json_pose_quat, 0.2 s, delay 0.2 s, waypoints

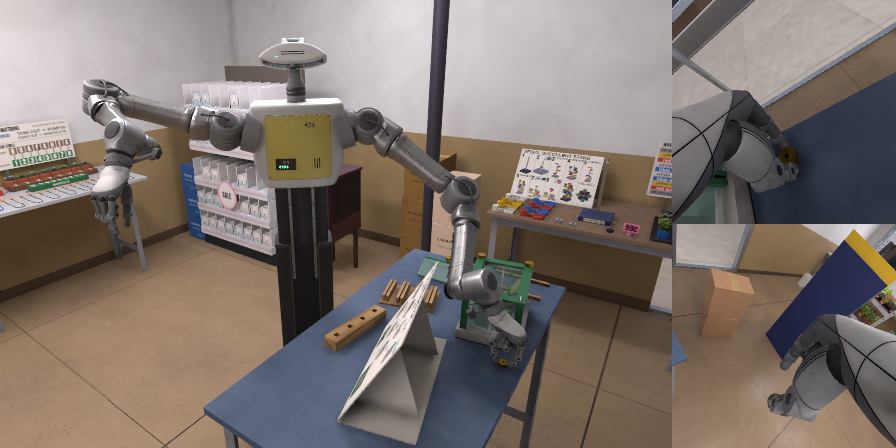R 521 -453 440, 0 0 -100, 98 -21 0, 21, tips 14 24 134, 17 77 136, 7 47 80, -11 43 71. L 632 537 22, -6 -8 -100, -55 -83 10, 8, tips 16 -33 134, 16 -68 136, 7 -47 71, -11 -44 63. Base. Camera 1614 0 851, -93 7 -37, 9 100 -2
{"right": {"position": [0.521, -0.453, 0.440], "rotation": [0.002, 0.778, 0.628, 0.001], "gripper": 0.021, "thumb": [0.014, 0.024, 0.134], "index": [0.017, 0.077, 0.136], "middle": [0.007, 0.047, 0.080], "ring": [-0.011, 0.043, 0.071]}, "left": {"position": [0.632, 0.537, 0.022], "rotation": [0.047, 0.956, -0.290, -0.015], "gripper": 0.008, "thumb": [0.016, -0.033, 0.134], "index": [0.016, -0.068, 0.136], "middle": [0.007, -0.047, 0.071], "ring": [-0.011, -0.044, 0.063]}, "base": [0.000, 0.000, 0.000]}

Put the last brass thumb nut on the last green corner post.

{"right": {"rotation": [0.000, 0.782, 0.623, 0.002], "index": [0.017, 0.078, 0.135]}, "left": {"position": [0.631, 0.537, 0.045], "rotation": [0.048, 0.956, -0.290, -0.015], "gripper": 0.000, "thumb": [0.016, -0.047, 0.130], "index": [0.018, -0.054, 0.131], "middle": [0.007, -0.048, 0.068], "ring": [-0.011, -0.045, 0.061]}, "base": [0.000, 0.000, -0.001]}
